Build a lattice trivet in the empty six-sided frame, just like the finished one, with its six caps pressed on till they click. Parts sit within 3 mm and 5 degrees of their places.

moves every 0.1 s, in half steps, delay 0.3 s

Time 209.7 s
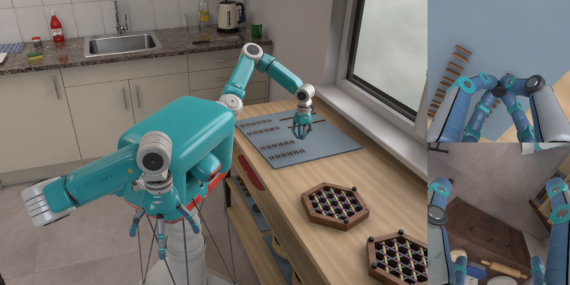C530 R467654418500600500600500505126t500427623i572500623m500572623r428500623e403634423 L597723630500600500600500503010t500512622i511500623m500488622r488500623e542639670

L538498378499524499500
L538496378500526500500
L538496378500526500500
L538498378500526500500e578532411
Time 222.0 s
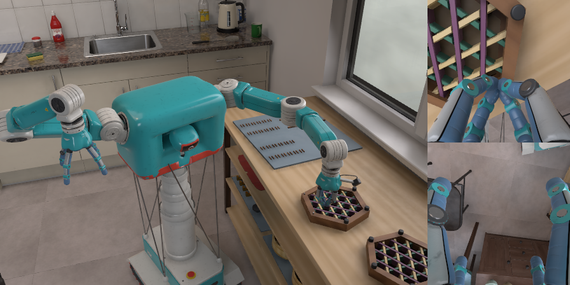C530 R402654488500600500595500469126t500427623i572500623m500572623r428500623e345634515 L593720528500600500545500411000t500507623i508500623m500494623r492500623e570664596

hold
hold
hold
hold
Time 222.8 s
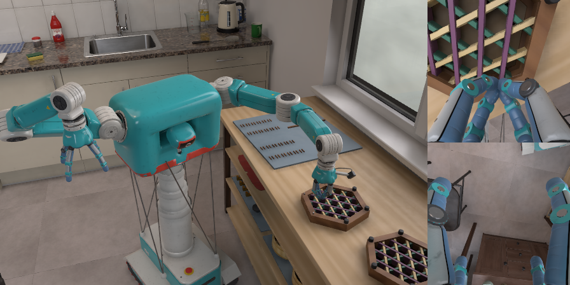C530 R400654490500600500595500468126t500427623i572500623m500572623r428500623e342635518 L591720528500600500544500410000t500507623i508500623m500494623r492500623e568664597

L502496513500496500500t500498499i497500498m500504498r503500498 B500500500
L504498528500492500500t500504500i503500499m500497499r497500499
L508500551500484500500t500511500i510500500m500489500r490500500
L510496579500476500500t500513500i512500500m500488500r489500500
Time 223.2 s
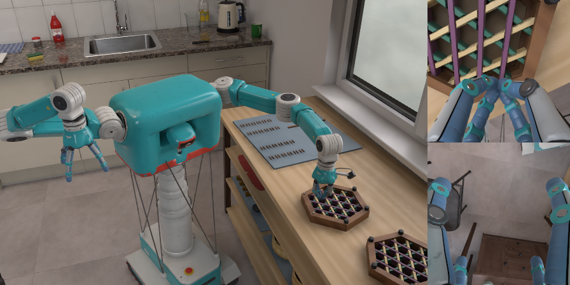C530 R400654490500600500595500468126t500427623i572500623m500572623r428500623e342635517 L591720528500600500544500410000t500507623i508500623m500494623r492500623e569664597

L514494601500470500500i510500501r491500501
L519500617500464500500i505500501
L519500625500460500500t500501500
L518498627500460503500
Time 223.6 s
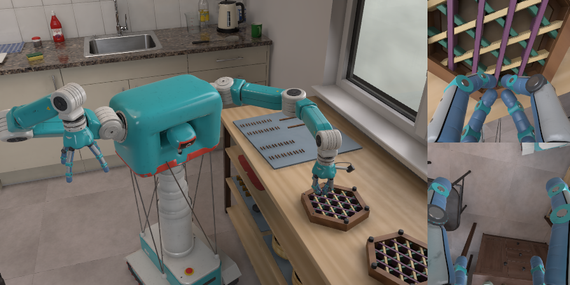C530 R400654490500600500595500468126t500427623i572500623m500572623r428500623e342634517 L593720541500600500557500417019t500517623i517500623m500485623r483500623e580662615

L518498629500460503500
L518498627501460501500i499500500r501500500
L521498626501460501500
L519500628500460500500
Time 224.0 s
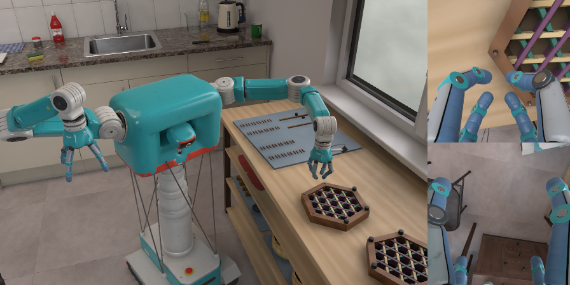C530 R400654490500600500595500468126t500427623i572500623m500572623r428500623e342634518 L597721569500600500578500438025t500520623i520500624m500481623r480500623e586659643

L518500629500460500500
L519500625501460501500
L522500628501460501500
L521500626500462500500
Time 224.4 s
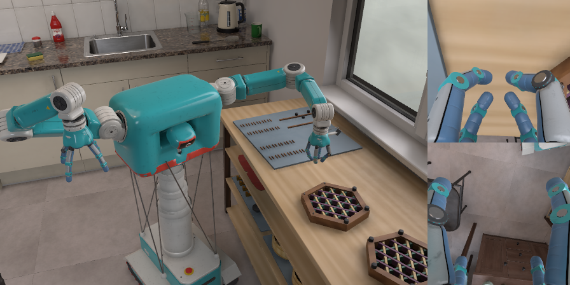C530 R400654490500600500595500468126t500427623i572500623m500572623r428500623e342634518 L601721596500600500593499464025t500520623i519500624m500481623r481500623e582653668

L519500628500462500500
L519500628500460500500
L521500626500460500500r499500500
L521500626500460500500
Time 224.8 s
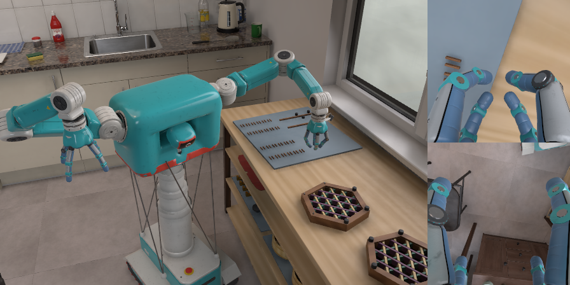C530 R400654490500600500595500468126t500427623i572500623m500572623r428500623e342634518 L606721628500600500600500497025t500520623i519500624m500481623r481500623e572645687

L521500626500460500500e453476541
L521500626500460500500
L521500626500460500500
L519500628501460501500
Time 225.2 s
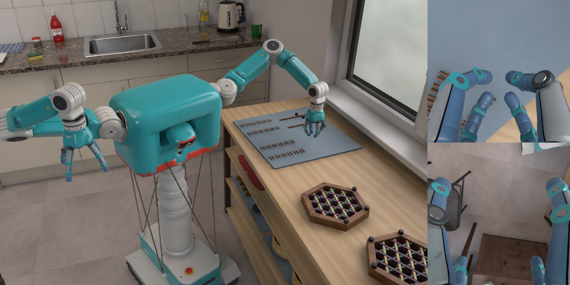C530 R400654490500600500595500468126t500427623i572500623m500572623r428500623e342634518 L610722652500600500597500524025t500520623i519500624m500481623r481500623e561638698

L519498628500460500500
L519500628500460500500
L521500626500460500500
L519500625501462499500e504514504
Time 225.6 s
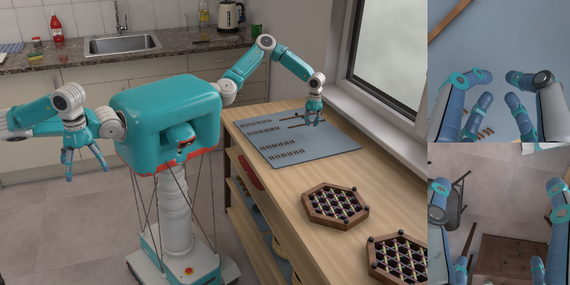C530 R400654490500600500595500468126t500427623i572500623m500572623r428500623e342634518 L615722683500600500583500556025t500520623i519500624m500481623r480500623e554635702

L519500625503462500500e513522501
L519500622500462500500
L517500607500466500500
L513500584500474500500
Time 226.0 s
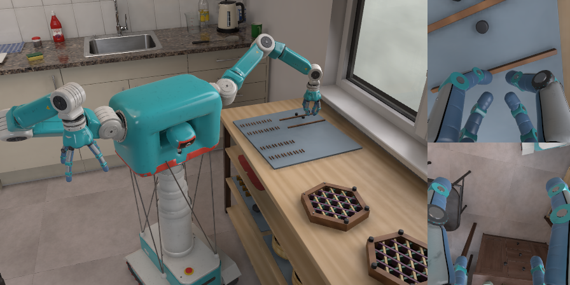C530 R400654490500600500595500468126t500427623i572500623m500572623r428500623e342635518 L619723707500600500566500575025t500520623i519500624m500481623r480500623e555637703

L510508558500482500500
L507518534501488499500
L504522514
L500520506
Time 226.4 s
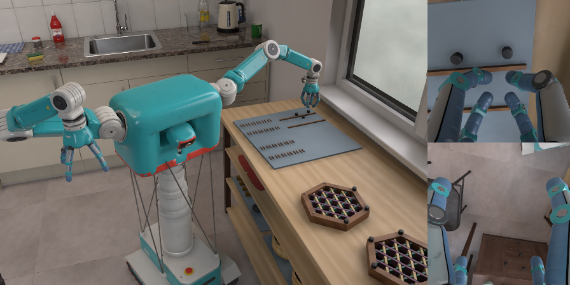C530 R400654490500600500595500468126t500427623i572500623m500572623r428500623e342635518 L622724729500600499546501589025t500520623i519500624m500481623r480500623e562644699

L500512503
hold
hold
hold
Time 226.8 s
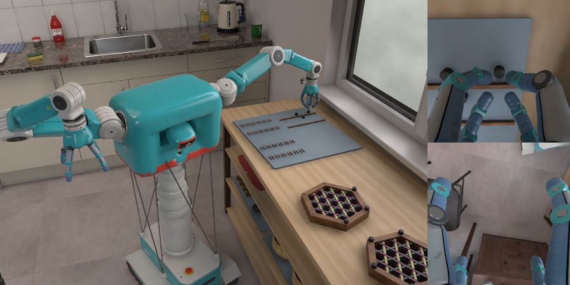C530 R400654490500600500595500468126t500427623i572500623m500572623r428500623e342635518 L623728731500600500544500590025t500520623i519500624m500481623r480500623e565646697

L499508501
L499518504
L500522503
L500522500
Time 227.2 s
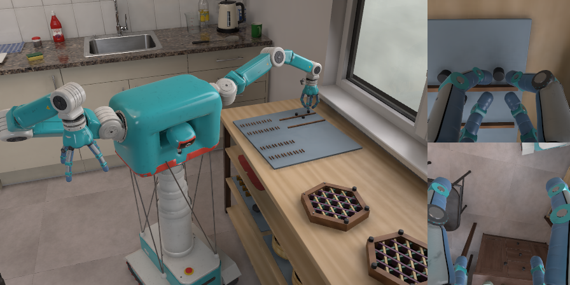C530 R400654490500600500595500468126t500427623i572500623m500572623r428500623e342635518 L623728731501600500544500590025t500520623i519500624m500481623r480500623e566647697

L499518501
L499514501t500497501i495500500m500504500r505500500
L500508500t500496501i494500500m500505500
Lt500495500i494500500m500505500r505500500
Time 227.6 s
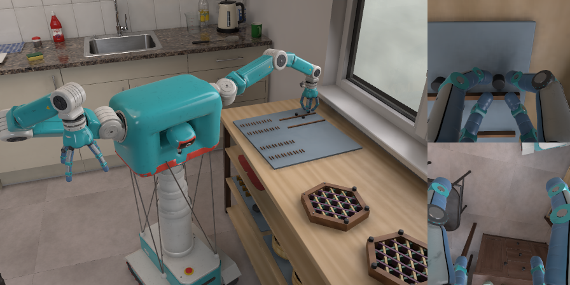C530 R400654490500600500595500468126t500427623i572500623m500572623r428500623e342635518 L623734732500600500544500590025t500520623i519500624m500481623r480500623e569650695

Lt500494500i494500500m500506500r506500500
Lt500494500i494500500m500506500r506500500
Lt500495500m500506500r504500500
Lt500497498i494500497m500505497r505500497
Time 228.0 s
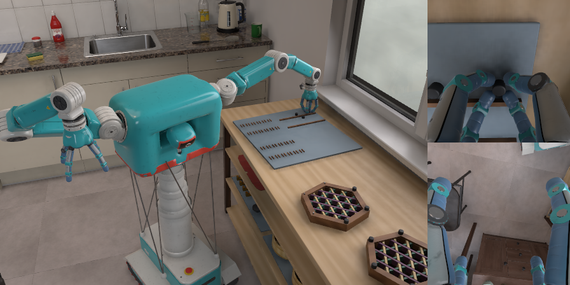C530 R400654490500600500595500468126t500427623i572500623m500572623r428500623e342635518 L623735732500600500544500590017t500515623i514500624m500485623r485500623e569650694

Lt500494496i489500494m500510494r510500494
Lt500491494i485500491m500514491r515500491
hold
hold
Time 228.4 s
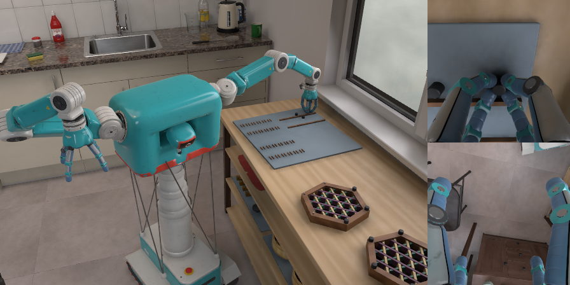C530 R400654490500600500595500468126t500427623i572500623m500572623r428500623e342635518 L623735732500600500544500590012t500513624i512500624m500488624r487500624e569650694

L499480501
L499458499
L495442488499504501500
L493440469499508501500e457454523
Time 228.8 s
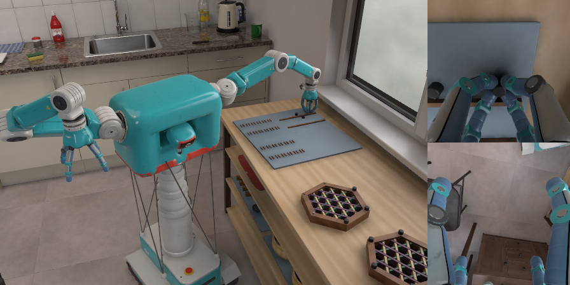C530 R400654490500600500595500468126t500427623i572500623m500572623r428500623e342635518 L623735732500600500544500590010t500512623i511500623m500489623r488500623e568650695

L489456444501514501500
L483476417501522501500
L482490389499530499500
L478496375499534499500
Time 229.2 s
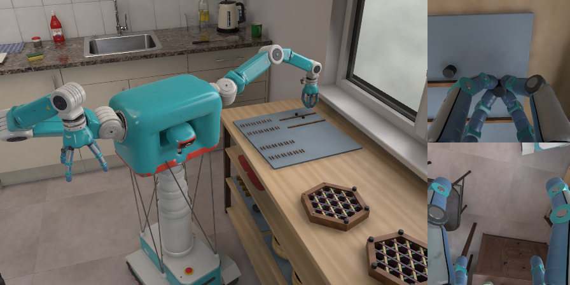C530 R400654490500600500595500468126t500427623i572500623m500572623r428500623e342635518 L622724727500600500547500588010t500512623i511500623m500489623r488500623e560640700

L475498370500534500500
L473498368500536500500
L474498371499534501500
L473498368499534501500e510504495
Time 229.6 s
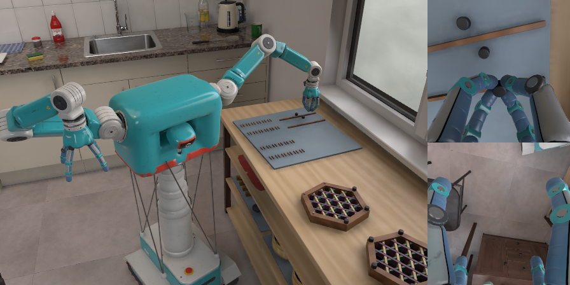C530 R400654490500600500595500468126t500427623i572500623m500572623r428500623e342635518 L617722703500600500566500575010t500512623i511500623m500489623r488500623e554633701

L473500368499534501500e518512492
L473498368500536500500e529518486
L472498370500536500500
L475496370497534500500
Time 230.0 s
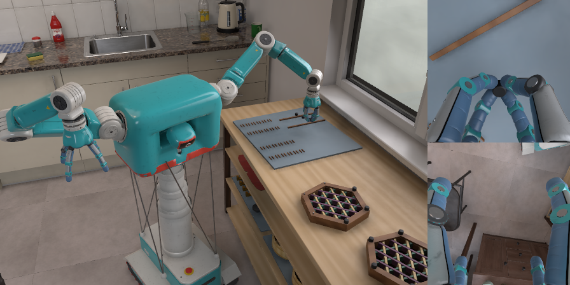C530 R400654490500600500595500468126t500427623i572500623m500572623r428500623e342635518 L611722670500600500585500553010t500512623i511500623m500489623r488500623e555633700

L475498370499534501500
L475498370500534500500
L474498371500534500500
L474498371499534501500
